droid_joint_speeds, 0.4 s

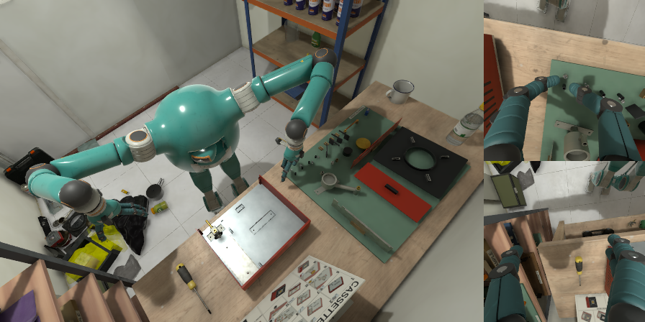R joints 117 108 -62 117 -61 109 122, 356 -368 216, 0 -1 -100, -18 98 -1, 126, tips 0 -75 146, 12 74 147, -12 74 147. L joints 146 99 -120 135 -74 76 168, 356 285 62, -1 -2 -100, -36 93 -2, 43, tips 0 16 145, 12 -15 146, -12 -74 146. Torso joints 411. Base. Camera 819 -34 972, -54 13 -83, 42 90 -13

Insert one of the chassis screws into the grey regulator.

[0.00, 0.00, 0.00, 0.00, 0.00, 0.00, 0.00, 0.00, 0.000, 0.000, 0.000, 0.000, 0.000, 0.000, 0.000, 0.000, 0.000, -0.01, 0.00, 0.00, 0.01, -0.01, -0.01, 0.01, 0.66, 0.000, 0.000, 0.000, 0.000, 0.000, 0.000, 0.000, 0.000, 0.000, 0.000, 0.000, 0.000, 0.000]
